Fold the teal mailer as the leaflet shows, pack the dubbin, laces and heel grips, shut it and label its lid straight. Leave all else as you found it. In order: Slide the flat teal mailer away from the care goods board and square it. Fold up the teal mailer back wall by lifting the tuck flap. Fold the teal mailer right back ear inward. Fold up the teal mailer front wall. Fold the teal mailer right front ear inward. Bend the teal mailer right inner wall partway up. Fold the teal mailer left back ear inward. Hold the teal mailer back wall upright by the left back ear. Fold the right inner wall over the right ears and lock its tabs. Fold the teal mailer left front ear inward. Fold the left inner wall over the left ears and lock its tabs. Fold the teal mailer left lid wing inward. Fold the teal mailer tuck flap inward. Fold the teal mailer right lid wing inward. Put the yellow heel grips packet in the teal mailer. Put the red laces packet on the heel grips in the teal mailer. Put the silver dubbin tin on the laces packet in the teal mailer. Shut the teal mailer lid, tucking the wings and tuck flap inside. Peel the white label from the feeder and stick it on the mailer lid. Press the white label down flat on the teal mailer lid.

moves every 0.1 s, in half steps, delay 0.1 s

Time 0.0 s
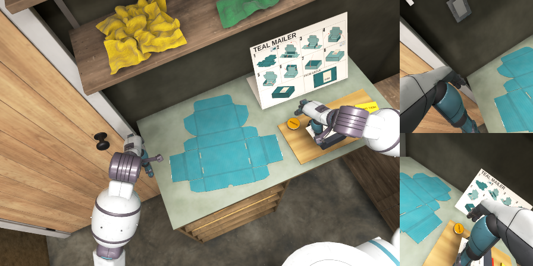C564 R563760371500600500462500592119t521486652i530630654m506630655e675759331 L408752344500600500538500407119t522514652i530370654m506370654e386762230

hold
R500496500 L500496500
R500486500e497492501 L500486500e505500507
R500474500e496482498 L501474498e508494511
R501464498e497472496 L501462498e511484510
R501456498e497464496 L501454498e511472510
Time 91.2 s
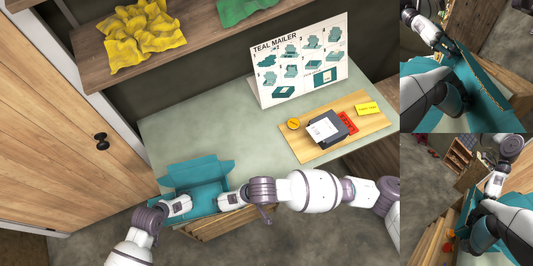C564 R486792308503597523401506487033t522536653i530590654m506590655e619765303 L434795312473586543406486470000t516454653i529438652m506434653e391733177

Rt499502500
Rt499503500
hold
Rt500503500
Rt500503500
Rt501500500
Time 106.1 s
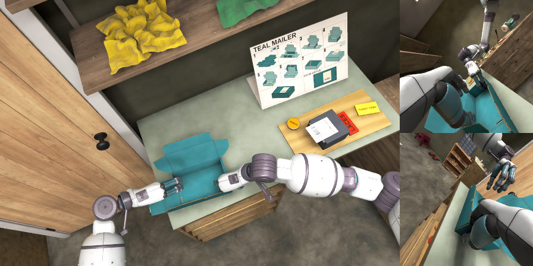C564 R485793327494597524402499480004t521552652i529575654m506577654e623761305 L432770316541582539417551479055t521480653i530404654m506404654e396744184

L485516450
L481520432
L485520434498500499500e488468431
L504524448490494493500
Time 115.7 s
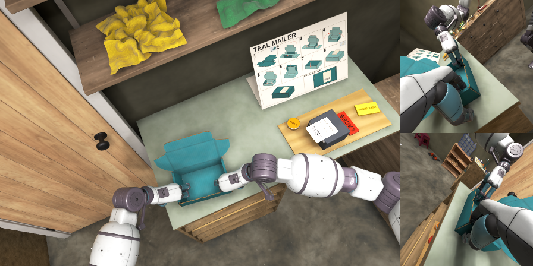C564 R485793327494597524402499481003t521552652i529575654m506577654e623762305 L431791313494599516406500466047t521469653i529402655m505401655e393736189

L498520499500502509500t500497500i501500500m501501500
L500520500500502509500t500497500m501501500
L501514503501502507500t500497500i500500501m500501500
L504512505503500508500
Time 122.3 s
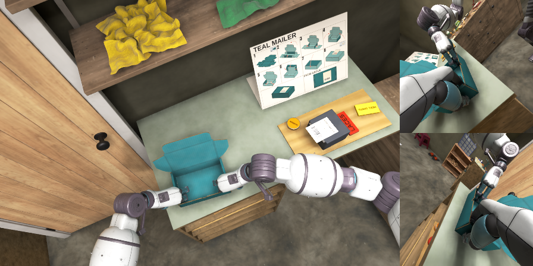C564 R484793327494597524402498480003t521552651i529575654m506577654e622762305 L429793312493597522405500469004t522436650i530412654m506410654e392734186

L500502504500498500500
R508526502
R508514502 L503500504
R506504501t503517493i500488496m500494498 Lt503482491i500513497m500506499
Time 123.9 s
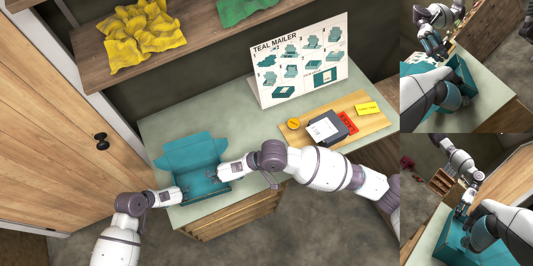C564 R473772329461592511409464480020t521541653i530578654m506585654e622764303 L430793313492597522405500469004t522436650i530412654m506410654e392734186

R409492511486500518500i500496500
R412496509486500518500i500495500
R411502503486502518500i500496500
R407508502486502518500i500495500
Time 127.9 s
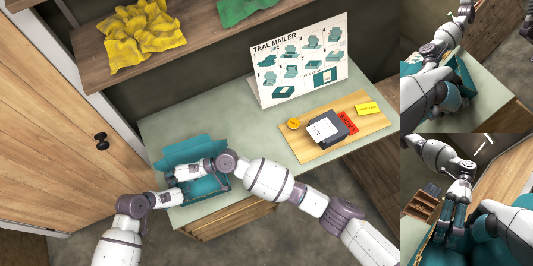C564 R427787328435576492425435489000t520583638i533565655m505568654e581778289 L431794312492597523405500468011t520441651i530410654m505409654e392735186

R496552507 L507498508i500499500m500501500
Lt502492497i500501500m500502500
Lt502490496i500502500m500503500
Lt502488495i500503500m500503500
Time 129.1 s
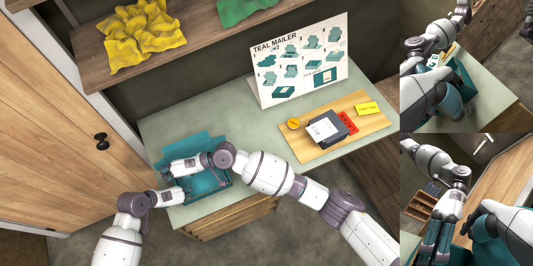C564 R432772330443582494418443491000t519580640i532563654m504566654e585770298 L432793312493597523405500469037t522465651i530406655m506409654e392734186

R596500523501512467500t499463513i499512501m500508501 L500452500507498477500t499507502i500503500m500502500e493484478
R592522518501510467500i499511501 L496428500511498465500m500503500
R580540510501510467500t498463514i500512502 L494418499513498462500i500502500m500503500
R559568503497506480500t498465515i501514503 L483436494507492465500t500506500i500496500m500497500
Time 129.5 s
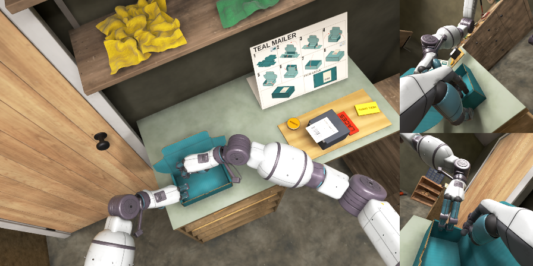C564 R451778333462592499408462497000t518579638i531560651m504568653e600764305 L433778312514594530408524468039t521469653i530409655m506412654e391732181

R531592500492498503500i502515503m501506502 L461464489497482471500i500497500m500497500
R511596501488494514500t497465515i502516503 L444488487487474477500i500498500m500498500
R501570503t496464515i503516503 L442494490483472480500i500501500
R497544501i503517504m500506501 L447492493483472480500i500502500
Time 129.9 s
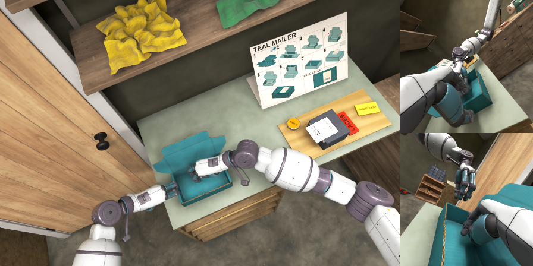C564 R453792334457590493410457497000t519578638i532560649m504569653e604772298 L424774310523594526418533453047t521475653i530406655m506409654e390729176

R499538497t495463516i503515504 L454492494485474481500i500503500e495482484
R501532498t497467513 L459494497485474481500i500503500
R502518501t497468512i502507502 L463494501485472481500
Rt499475507i500503501 L468498506484472483500
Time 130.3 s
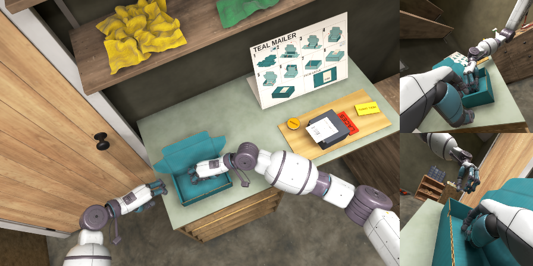C564 R453796333456589493410456497000t519560648i535576653m504574654e603773297 L415772309533592520436537432045t521475653i530409655m506409654e389726173

R502520501t501473507i499501501m501501501 L470498509484472483500
Rt502470507 L475496514485472481500
Rt503467507i498499501 L479496519485472481500
Rt504464507i498499501 L482496522485474481500
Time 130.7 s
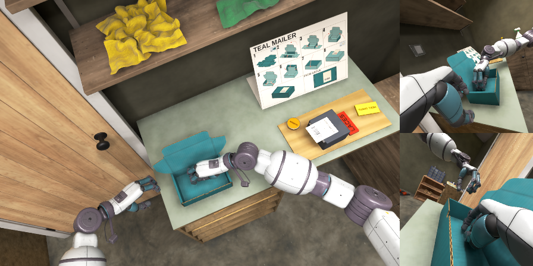C564 R453795334456589493411455497000t520557649i533576654m505575655e603773297 L411771312541590517456536418045t521475653i530409655m506409654e389725173

Rt504462507i498499500 L483496529484474483500
Rt504462507i498499500m501499500 L484498535484472483500
R504526497499500497500t504461507 L486496540485472481500
Rt504460507 L488498532488478485500
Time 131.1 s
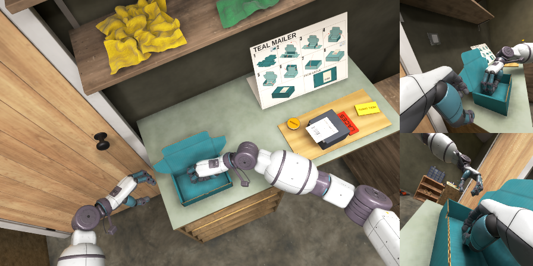C564 R453795334455589493411455498003t522551649i531575654m506574655e603773297 L408770319550585515476530408045t521475653i530409655m506409654e389726176

Rt504459506i499499500 L493500519
Rt504457506
Rt504456506
Rt503455505
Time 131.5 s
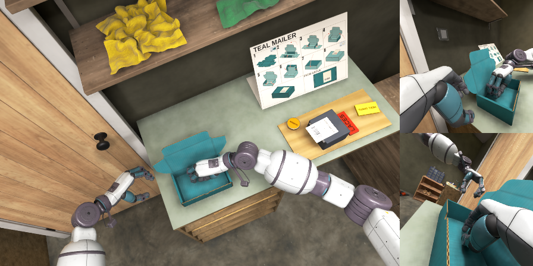C564 R453794334455589493411455498006t524547651i530574654m506574655e603773297 L408770320551585515479529407045t521475653i530409655m506409654e389727177

R505534498t503455505
Rt502455504
Rt502454504 L499502506e497492501
Rt501454503 Le499494502
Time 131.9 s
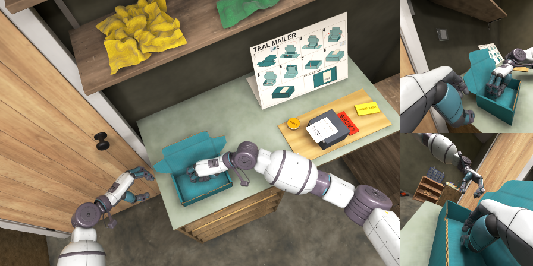C564 R452793334455589493411455498008t524546652i530574654m506574655e603773297 L408770320551585515479529407045t521475653i530409655m506409654e389726177

hold
Rt500454503 L498502504
hold
Rt499455503 L498504508499498497500
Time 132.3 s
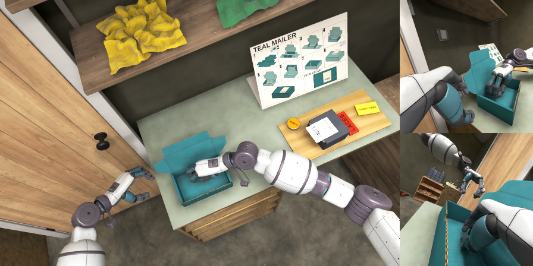C564 R452793333455589493411455498009t523545652i530574654m506574655e603773297 L408770320551585515479529407045t521475653i530409655m506409654e389726178

L490512529499490488500
Rt499455503 L483522550501482476500
L484528553502478470500
L494526546503478472500
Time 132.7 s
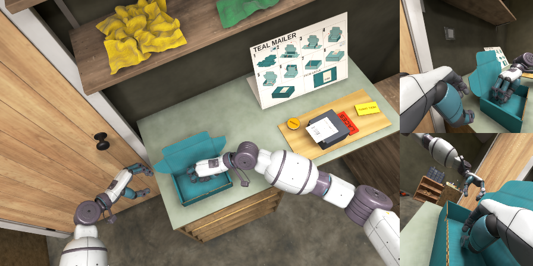C564 R453793333455589493411455498010t524544652i530574654m506574655e603773297 L406773327560577521493531405045t521475653i530409655m506409654e391732182

Rt498457503 L525518538503484481500
Rt496458503 L556514531501492489500e505514507
L554506505e497496487
Rt496459503 L532500478e491484469
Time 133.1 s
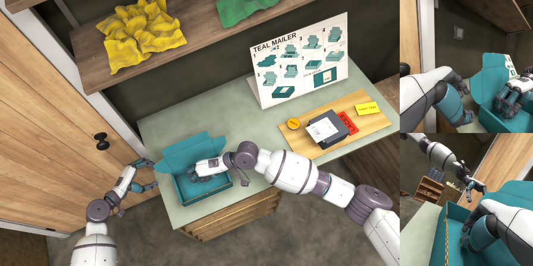C564 R453793333455589492411455498011t524543652i530574654m506574655e603773298 L415775331565571526503532405045t521475653i530409655m506409654e392736183

Rt495459503 L517498459e489478452
Rt495460503 L516498456
Rt495460503 L519500458
Rt495461503 L524500463
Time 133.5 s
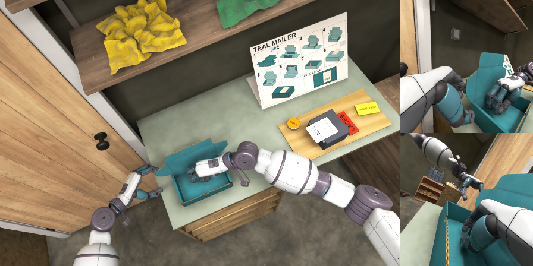C564 R453793333456589492411455498011t523543652i530574654m506574655e603773298 L419774322565571527503533406046t521475653i529407655m506409654e390731173

L532498474
Rt494461502 L539494486i501504499
L543488504
Rt494461502 L542484519
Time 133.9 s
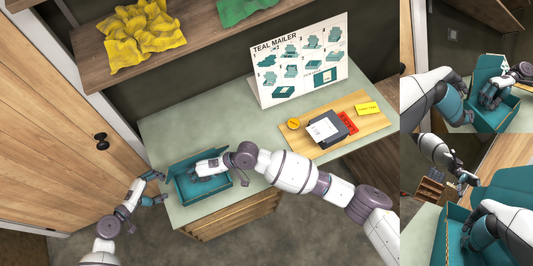C564 R453793333456589492411455498011t523543652i530574654m506574655e603773298 L425772319565571527504532405045t521475653i529410654m506409654e390728169

L534484534i502502500
Rt494462503 L527486543e501506537
Rt493462503 L516490551i501499501e502510544
L505494547i501497501
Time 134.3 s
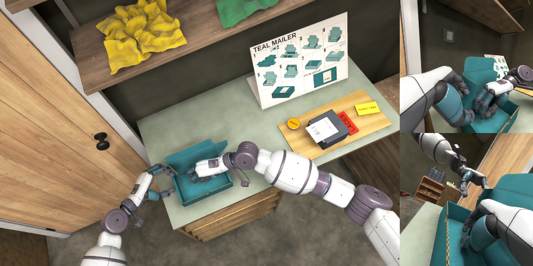C564 R453793333456589493410455498011t522543652i530574654m506574655e603773298 L430768327565571527503533406042t521475653i531413654m505411654e390729175

L486502509
Rt494463503 L470504471i500496501m501497501
L442504472i500496501
Rt493463503 L428498496500498500500t500502501i499494501m500498501
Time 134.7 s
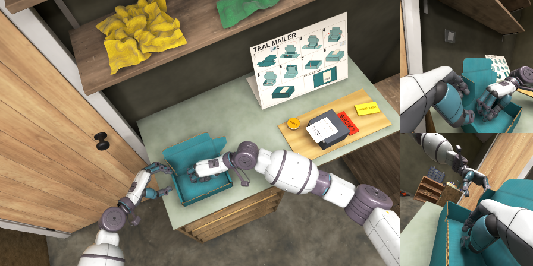C564 R453793333456589492411455498010t522544652i530574654m506574655e603773298 L425768323565571527503533406045t521475653i531410655m506409654e389728172

L438476515491488504500t500505501i499493500m500495500
L461450518483478511500t500506501m500494500
L481432524479470514500t500504500
L491434536480468517500
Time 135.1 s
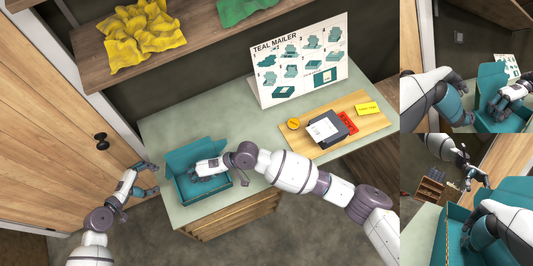C564 R453793333456589492410455498010t523544652i530574654m506574655e603773298 L416759326557577528514525404057t521480654i530403655m506403655e387719173

Rt492463503 L501438564484472519500e492462550
L513444588485478521500
L543460592485478524500
L566474581484476526500
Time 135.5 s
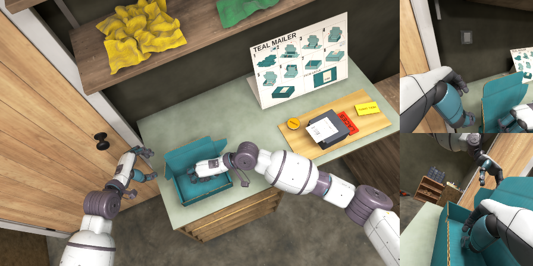C564 R453793333456589492410456498010t522544652i530574654m506574655e603773298 L420747341539588527529516406058t521481653i530403655m506403655e387715186

Rt493464502 L590486565485476524500
L600492547486478522500
L580496510492486516500
L550492476e499490502
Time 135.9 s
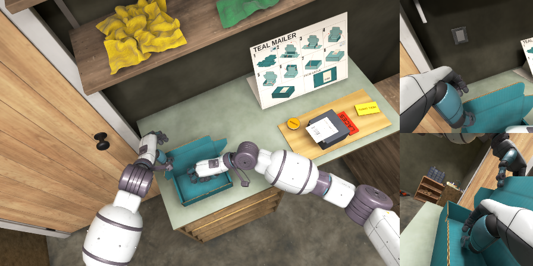C564 R453793333456589492410455498009t523544651i530574654m506574655e603773298 L436745348524594525538514409058t521481653i530403655m506403655e390717203

L527490453
L525490448
Rt492463504 L526496450
L527498453
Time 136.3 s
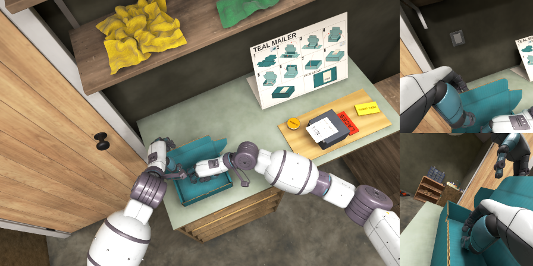C564 R453793333456589492410455498010t522544652i530574654m506574655e603773298 L442742335523594525539515409058t521481653i530403655m506403655e388714196

L523502451
L522506448
L520510447
L521516450
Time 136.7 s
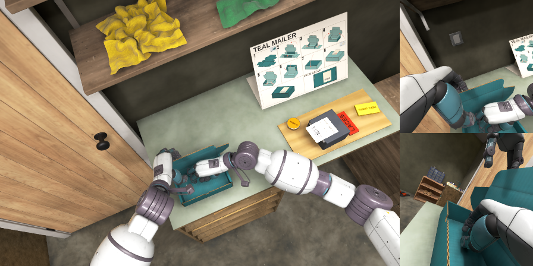C564 R453793333456589492411455498010t522544653i530574654m506574655e603773298 L447742324523594525539515409058t521481653i530403655m506402655e386713188

L520520452
L518524455e495486461
Rt493464502 L512518472m500503499
Lm500506499
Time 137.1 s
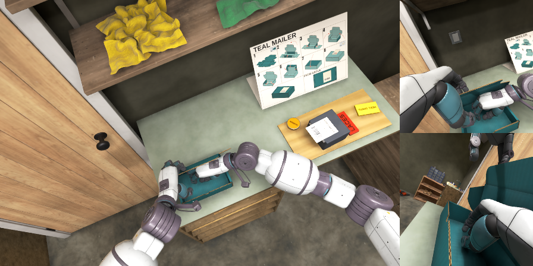C564 R453793332456589494411455497008t520545652i530574654m506574655e604773297 L450745316523594525539515409062t521481653i530400655m506396655e386711181

Rt495462503 Li500503499m500509498
Lm500510498
L500508500i500504499m500511498
Rt495462504 L506516485m500512498
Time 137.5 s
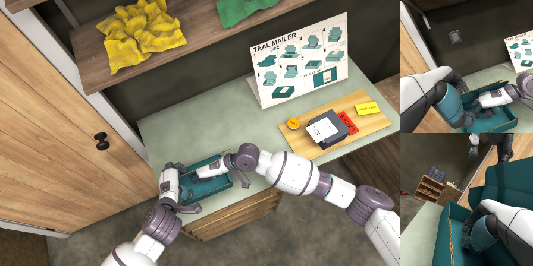C564 R453793332455589495411455497009t521545651i530574654m506574655e604773297 L451745315523594525538515409061t521481653i530402654m506397655e386711180

L510524471i500504500m500513498
Rt496461504 L508522475m500515497
Li500500501m500517497
Rt496460504 Li500498500m500514497
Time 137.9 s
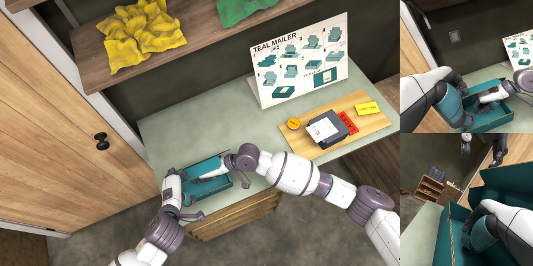C564 R453793332455589495411455497008t521545652i530574654m506574655e604773297 L452747311523594526538516409056t521481653i530405654m506405654e385710176

Rt497460503 Li500498500
Lm500505499
Lm500502500
Lm500501501
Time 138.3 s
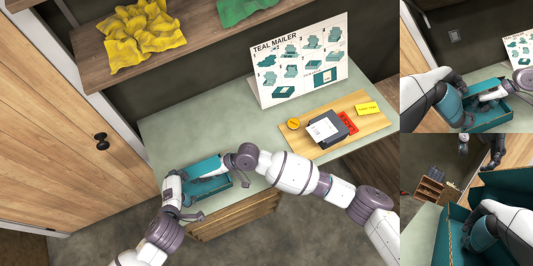C564 R453793333455589494411455497010t522544652i530574654m506574655e604773297 L452747311523594525538515409054t521481653i530403654m506410652e385710176

Lm500499501
Lm499498501
Rt496462504 Lm499497501
L497520510m499496502
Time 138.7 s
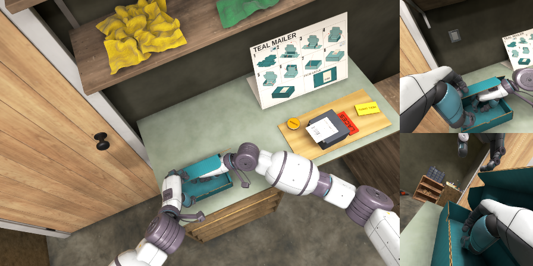C564 R453793333455589494411455497010t522544652i530574654m506574655e604773297 L452747311523594525538515409055t521481653i530403654m505408653e385710176

Rt496463504 L496532512m500496502
L493538519m500495502
L489534526m500495502
Rt495463503 L486524540499500511500m500494501
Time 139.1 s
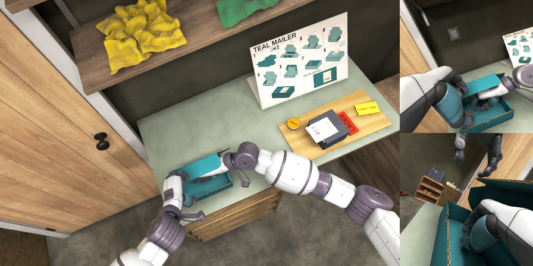C564 R453793333455589493411455498010t522544652i530574654m506574655e603773298 L452752312523594525539515409056t521481653i530403654m505406654e386712178

L483514554501498525500m500494501
L480508566504498527500
L476510569509498518500m500496501e508520549
L472512567512498511500m500496501e509516536
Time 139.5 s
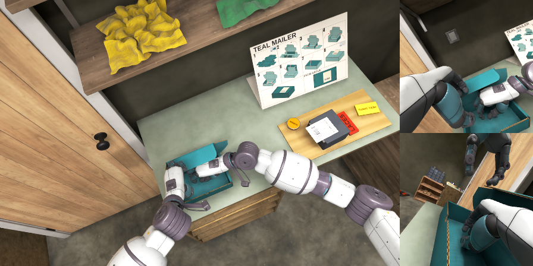C564 R453793333456589493411455498010t523544652i530574654m506574655e603773298 L448753323508596528537523410057t521481653i530403654m506403654e387717188

L471512566512496506500
Rt494463503 L471518566510498503500
L474522563
L488500523496506495500
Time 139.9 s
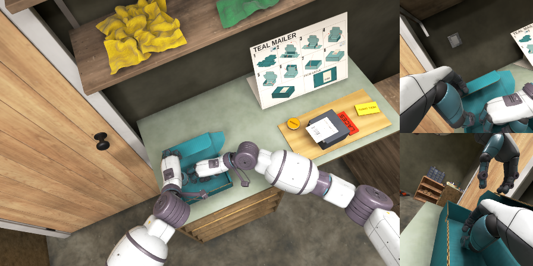C564 R453793333456589493411455498010t522544652i530574654m506574655e603773298 L443755335505594535537531412058t521481653i530403654m506402655e389720194

L504470471488512489500m500498501
L494442450483518485500
Rt493463502 L475436460483520485500m500499500
Rt493463502 L472454485488514489500m500501500
